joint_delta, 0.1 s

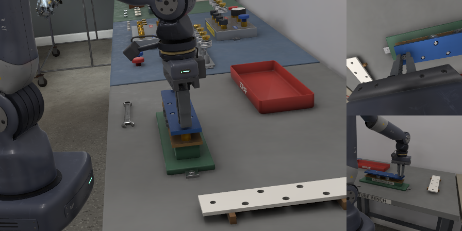R joints 7 16 95 0 68 -27, 434 -46 87, 1 0 -100, -34 94 0, 12. Torso joints 399. Base. Camera 620 -1034 454, -19 92 -34, 98 17 -9

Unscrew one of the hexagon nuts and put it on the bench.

R499499501496499233488 B500500500
